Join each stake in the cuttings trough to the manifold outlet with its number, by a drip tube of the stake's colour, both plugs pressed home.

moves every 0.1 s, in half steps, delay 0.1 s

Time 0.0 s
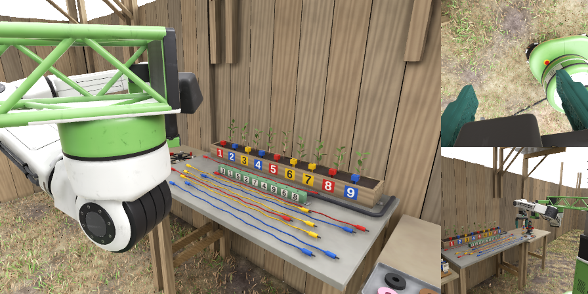C518 R453567427500600500538500408094e384521383

hold
R500496500
R500490500e500490500
R500478500e500478500
R500468500e500468500
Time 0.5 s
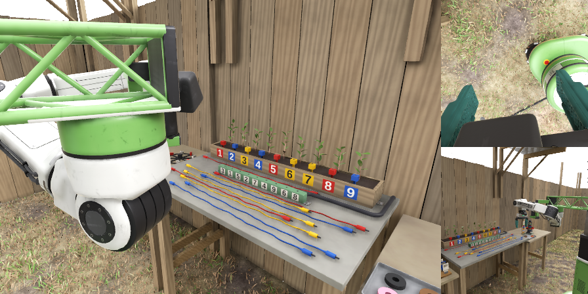C518 R453565427500600500538500408094e384521383

R500460500e500462500
R500452500e500456500
R500446500e500452500
R500448500e500452500
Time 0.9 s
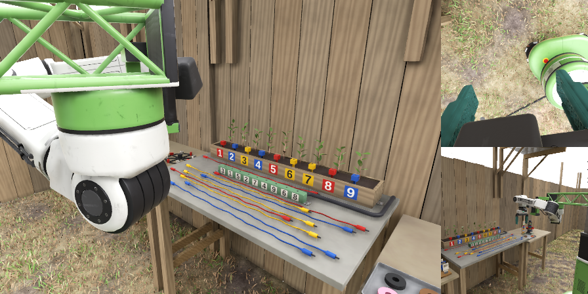C518 R453556427500600500538500408094e384513383

R500452500e500454500
R500456498e500456500
R500456498e500456500
R500456500e500456500
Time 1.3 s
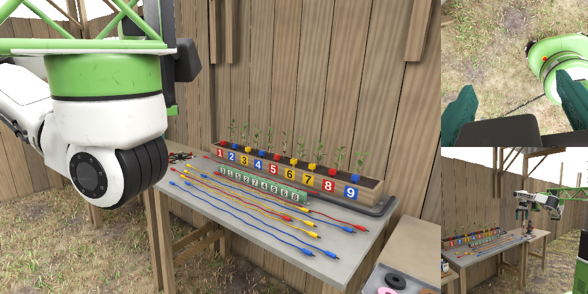C518 R453545427500600500538500408094e384500383

R500458500e500458500
R500460500e500460500
R500458500e500460500
R500458500e500460500
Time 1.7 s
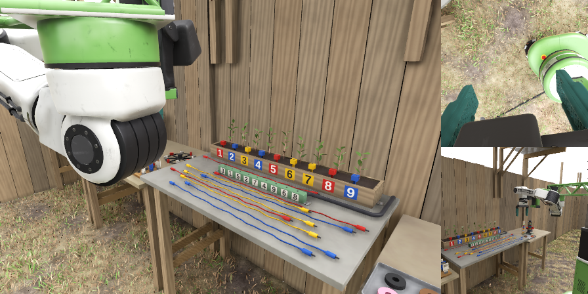C518 R453536427500600500538500408094e384491383

R500462500e500460500
R500462500e500460500
R500458500e500458500
R500458498e500458500
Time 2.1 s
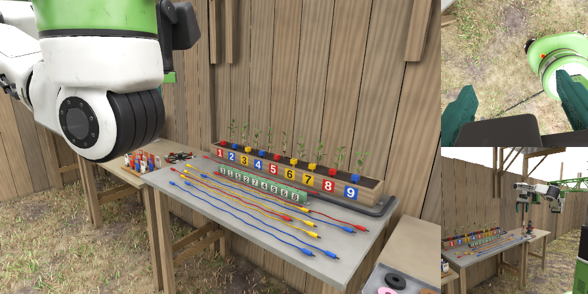C518 R453529427500600500538500408094e384485383

R500458498e500458500
R500458500e500458500
R500456500e500458500
R500460500e500460500
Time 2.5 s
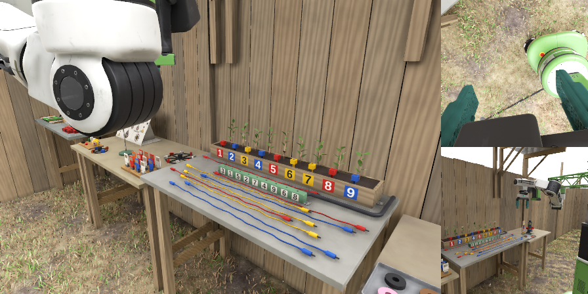C518 R453518427500600500538500408094e384474383

R500462500e500462500
R500466500e498464500
R500474500e498468501
R500486500e496480499
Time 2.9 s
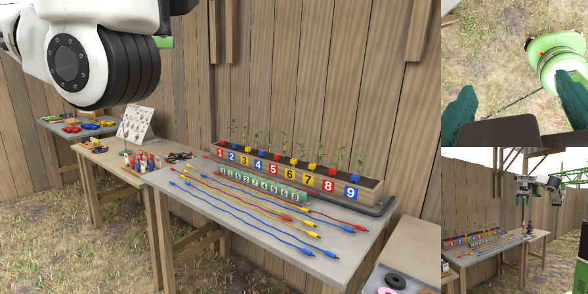C518 R453512427500600500538500408094e384468383

hold
hold
hold
hold
hold
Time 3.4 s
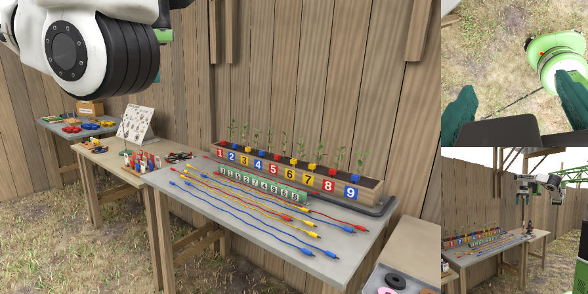C518 R453511427500600500538500408094e384465383

B501502502
B506508507
B512516514
B518525522
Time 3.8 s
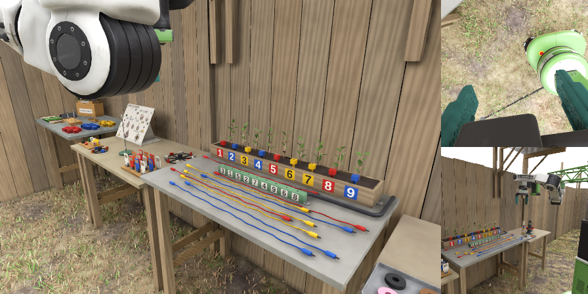C518 R451511433500600500541500409094e384465387

B523534530
B528541536
B531546540
B534550544
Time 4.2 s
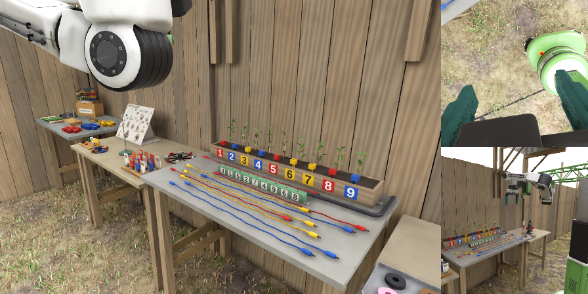C518 R442511460500600500550500413094e379465407

B536552546
B536553547
B535553546
B533550543
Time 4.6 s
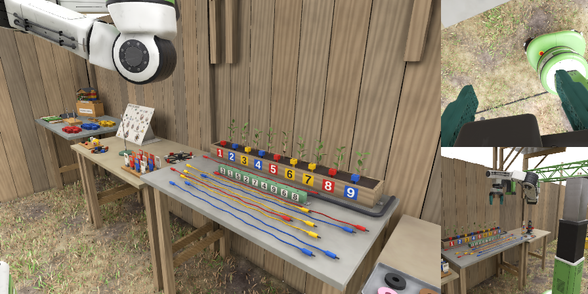C518 R424511495500600500562500422094e370465433

B531545539
B527539535
B522532529
B517524521
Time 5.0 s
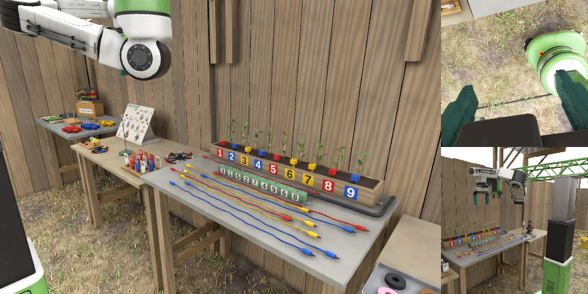C518 R409511517500600500569500428094e362465449

R501498496 B511514513
B504506505
hold
hold
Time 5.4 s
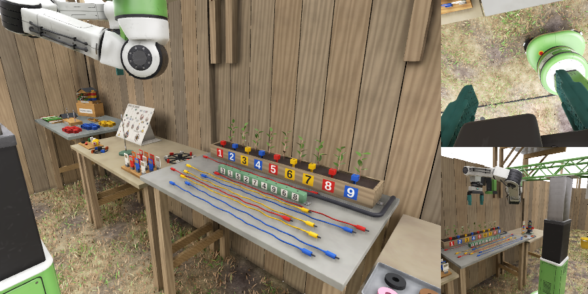C518 R403511524500600500572500430094e358465456

hold
R505502505502502500460
R511506513502506500460
R530518536507518504460
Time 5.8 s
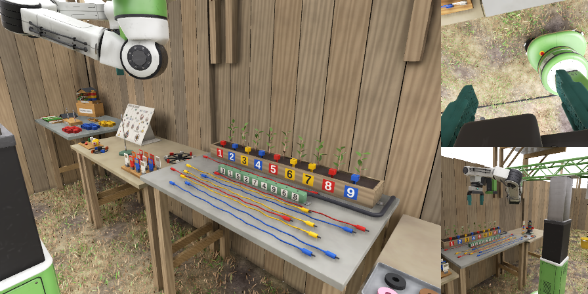C518 R404511524500600501571501430094e358465456

R541524551509524506500e506504559
R530518538507518504460
R509506514504506501461
hold
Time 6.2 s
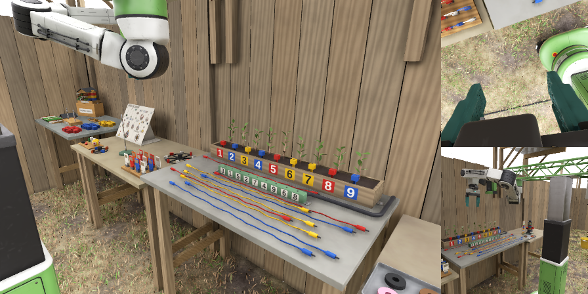C518 R410515532498600505561506421070e359466466

hold
hold
R500498498
hold
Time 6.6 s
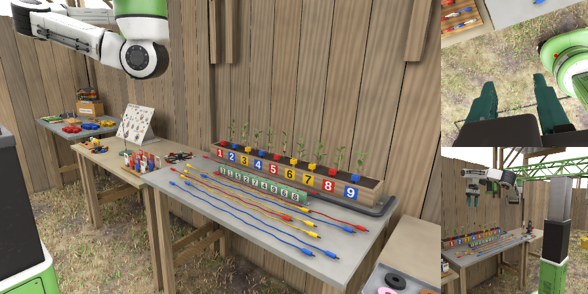C518 R410515532498600506562506421044e359467466

hold
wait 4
Re499510506
Re495524511
Re494536517
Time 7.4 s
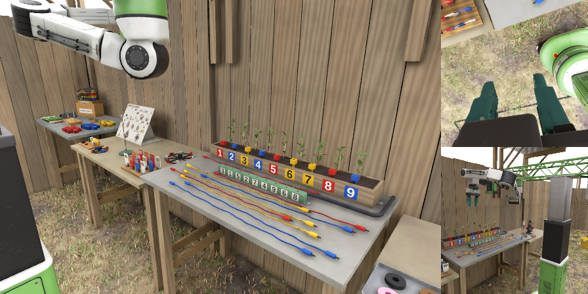C518 R410515532498600506562506421044e359467466

Re493540519
R502502500
R503504503
R510512511
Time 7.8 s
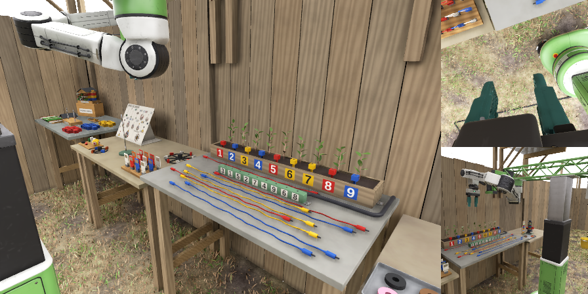C518 R410515532498600506562506421044e357474469

R517522523
R530540538500504502500
R539554552500506502500
R547564561500512500500
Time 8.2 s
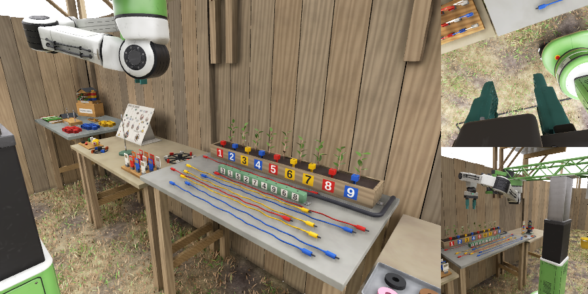C518 R415522538497600506560506420044e359476475

R551566563502516500500
R552568566501522502500e533532578
R552568568501526502500e538528575
R550568567501530502500
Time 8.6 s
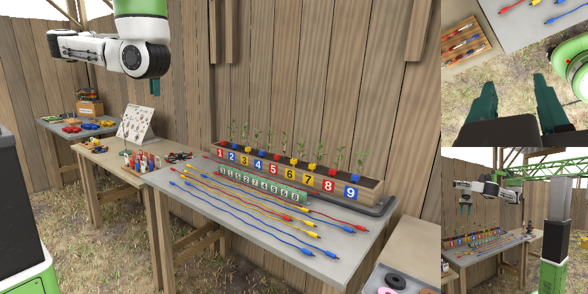C518 R426536552497600506549507413044e364483492

R550568565503532503500
R548566565503534505500
R547564563505536505500e545548560
R547560563505538505500
